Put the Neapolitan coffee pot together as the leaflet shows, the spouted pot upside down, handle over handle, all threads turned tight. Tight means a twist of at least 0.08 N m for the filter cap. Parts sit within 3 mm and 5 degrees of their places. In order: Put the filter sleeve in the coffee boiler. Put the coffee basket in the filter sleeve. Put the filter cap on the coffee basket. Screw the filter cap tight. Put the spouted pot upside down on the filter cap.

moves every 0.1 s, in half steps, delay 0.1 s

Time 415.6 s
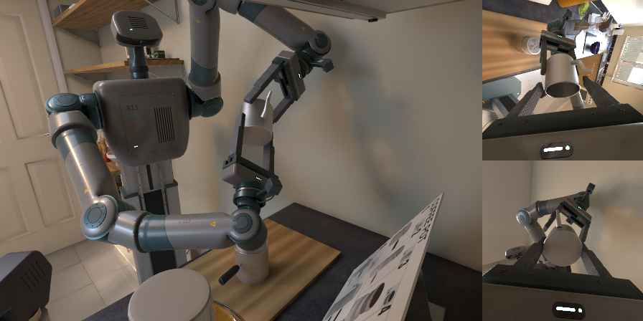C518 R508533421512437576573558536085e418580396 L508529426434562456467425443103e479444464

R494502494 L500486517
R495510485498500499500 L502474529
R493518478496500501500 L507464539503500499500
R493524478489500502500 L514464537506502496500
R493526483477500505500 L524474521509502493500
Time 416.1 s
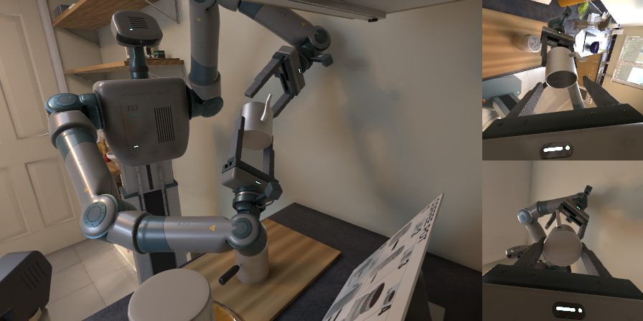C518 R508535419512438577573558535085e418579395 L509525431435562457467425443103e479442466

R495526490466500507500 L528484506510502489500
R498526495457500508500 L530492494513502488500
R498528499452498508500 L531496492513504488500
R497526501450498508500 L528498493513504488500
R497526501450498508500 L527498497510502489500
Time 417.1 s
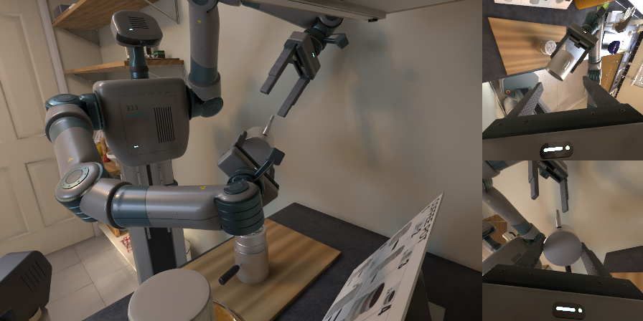C518 R508547416515495599565576494085e418556383 L521522431443576469455440434103e478443465

R496530492450500508500 L515494505505502493500
R495532490450500508500 L512494507504502495500
R496530488450500508500 L512494509504500495500
R494530487450498508500 L509496510504500495500
R495530485450500508500 L509496510504500495500
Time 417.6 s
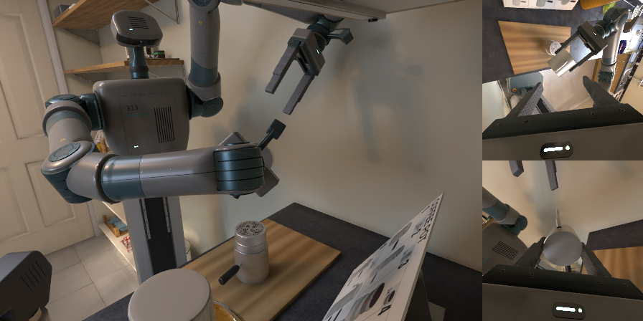C518 R507555413514533593561572465085e418540379 L524521432446580473452444433103e479444464

R493530483450500508500 L507496509503502497500
R492530480450500508500 L505494508503502497500
R492530480449500507500 L505494510503502497500
R490530480449498507500 L503494510
R490528480449498507500 L503496510503500497500
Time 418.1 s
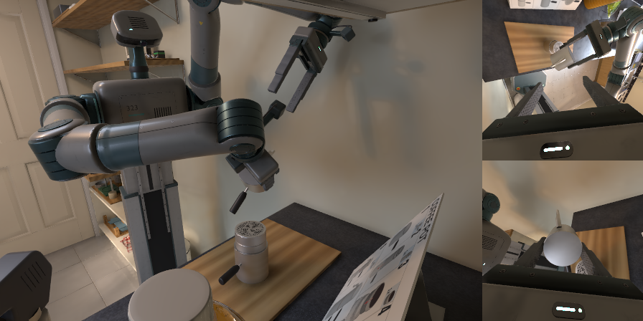C518 R507562409511565575557558442085e416528377 L526521433448582475450447432103e479444464

R489526477450500508500 L501496509
R489526477450500508500 L501496509503500499500
R489524477450500508500 L501496509
R487522476450500508500 L499496508503502499500
R487522476450500508500 L499496508
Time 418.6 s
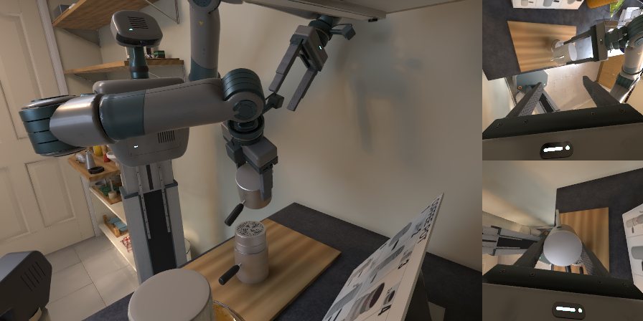C518 R505567405507586551555540426085e416519377 L527520435448582476449448431103e479444464

R487520476451500506500 L499496508
R485520477451498506500 L498496506503500499500
R485518477451500506500 L498496506
R486518480455500507500 L498496506503500499500
R487516483460500505500 L498496506503500499500
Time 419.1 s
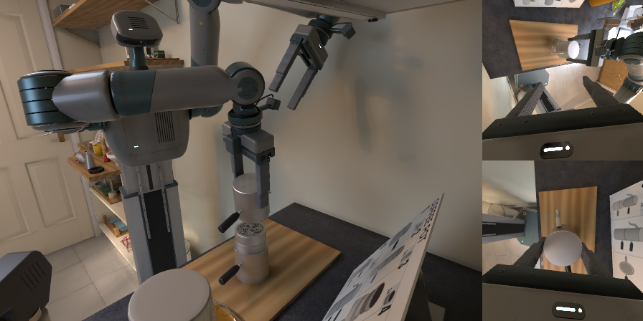C518 R503572400502598519554514417085e416509378 L527520436449583478449450430103e479444463

R490516488469500504500
R492516493478500503500 L499498504503500499500
R493512495
hold
hold
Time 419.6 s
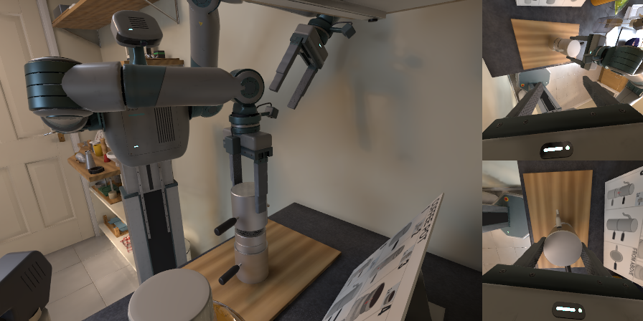C518 R501576397500600500554500416085e418504380 L527520436449584479448451430103e479445463

hold
hold
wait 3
R498508499
R497518497498502499500
R497524497
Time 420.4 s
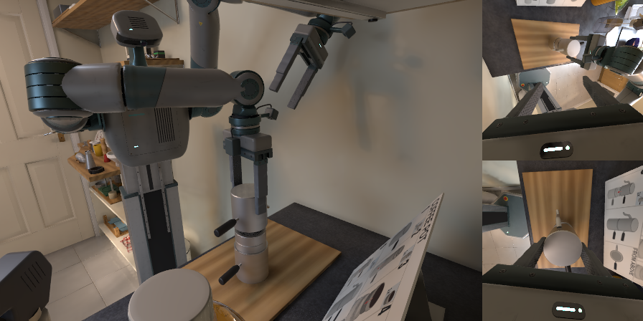C518 R501577397500600500554500416085e418504380 L527520436449584479448451430103e479445463

R496522499
R497518501
R497514501
hold
hold
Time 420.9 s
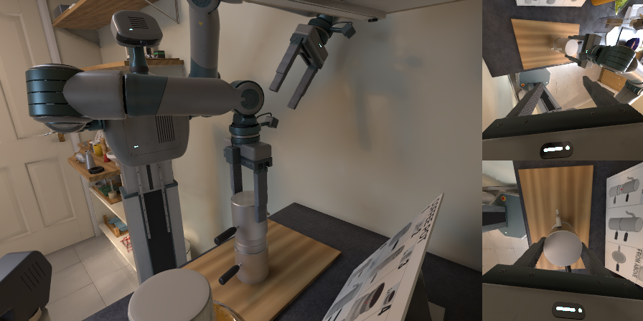C518 R501581397500600500553500415085e418506380 L527520436449584479448451430103e479445463

hold
hold
R497514501
R497530501
R497542501
R497542501
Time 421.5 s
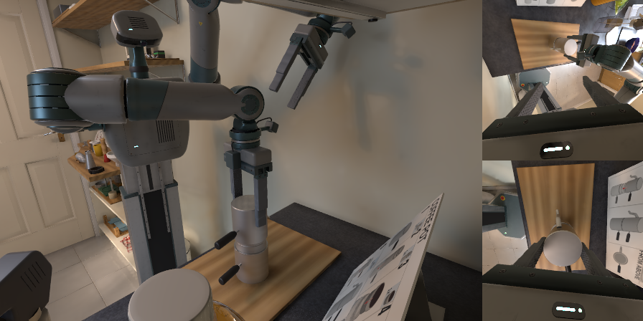C518 R501585397500600500553500415085e418508380 L527520436449584479448451430103e479445463

R497536501500500500500
R497528503
hold
hold
hold
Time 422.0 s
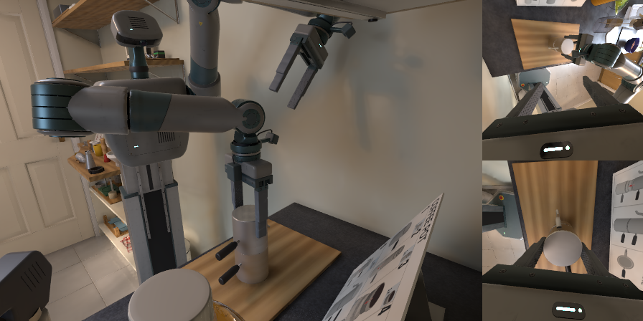C518 R501591397500600500553500415085e419512379 L527520436449584479448451430103e479445463

hold
R497502501500500500513 L497498501
hold
hold
hold
hold
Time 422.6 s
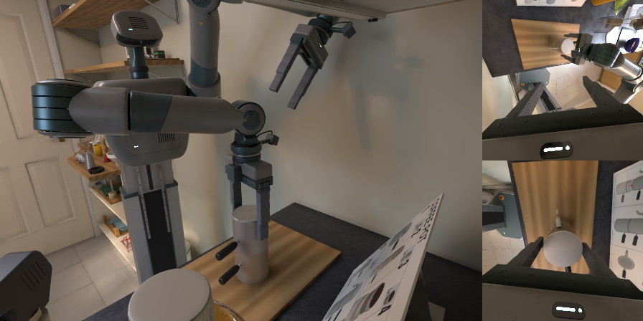C518 R501591397500600500553500415098e419512379 L527520436449584479448451430103e479445463

R497484501
R497468501
R499436502
R497408501
R499384497500498500500
R499372496502496501500
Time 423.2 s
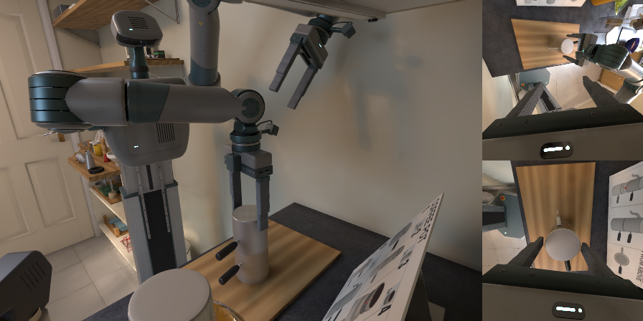C518 R501581396500600500553500415098e418505380 L527520436449584479448451430103e479445463

R498382495
R496398501500500500500
R494426504498502499500
R493448508
R494472506498502499500
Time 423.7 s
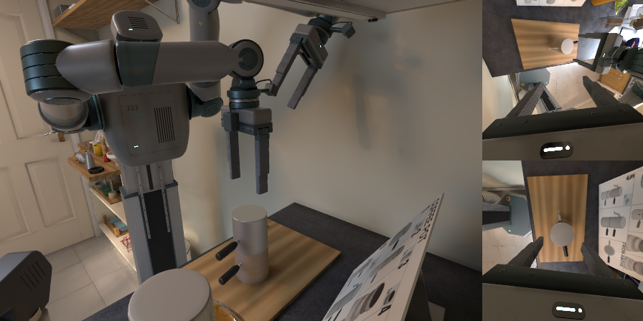C518 R501561396500600500554500416098e417496382 L527520436449584479448451430103e479445463

hold
hold
hold
hold
hold
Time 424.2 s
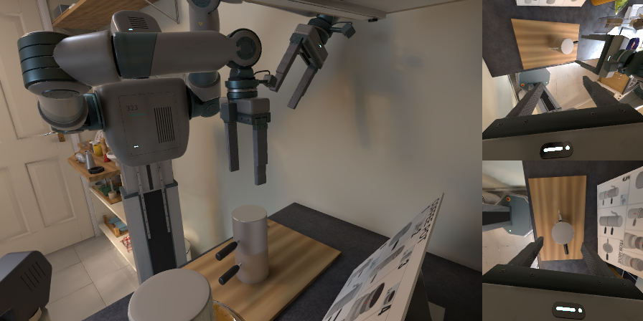C518 R501558396500600499553499415098e417494383 L527520436449584479448451430103e479445463

hold
hold
hold
hold
hold
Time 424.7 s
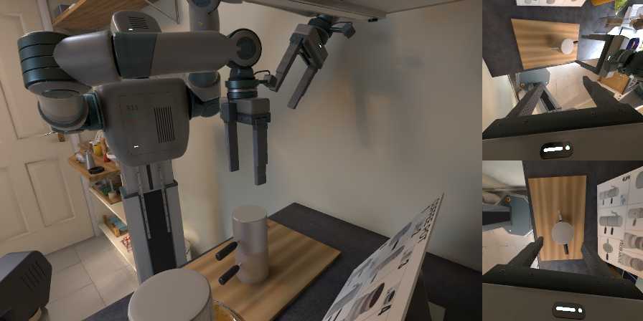C518 R501558396500600499553499415098e417494383 L527520436449584479448451430103e479445463

done
